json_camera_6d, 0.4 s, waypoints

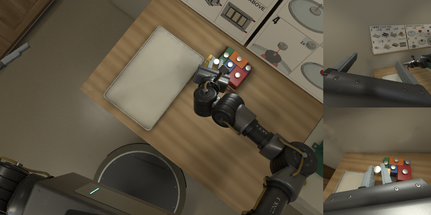R 193 -161 1131, 28 -69 67, 94 35 -4, 20. L -367 -194 770, 78 -60 15, 58 80 16, 110. Camera 2123, 0 -13 -99
{"right": {"position": [0.193, -0.161, 1.131], "rotation": [0.205, -0.638, -0.742, 0.937, 0.348, -0.040], "gripper": 0.020}, "left": {"position": [-0.367, -0.194, 0.770], "rotation": [0.213, 0.039, -0.976, 0.584, 0.796, 0.159], "gripper": 0.110}}

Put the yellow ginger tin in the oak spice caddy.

{"right": {"position": [0.225, -0.156, 1.152], "rotation": [0.205, -0.638, -0.742, 0.937, 0.348, -0.040], "gripper": 0.000}, "left": {"position": [-0.368, -0.194, 0.770], "rotation": [0.212, 0.038, -0.976, 0.585, 0.796, 0.158], "gripper": 0.110}}
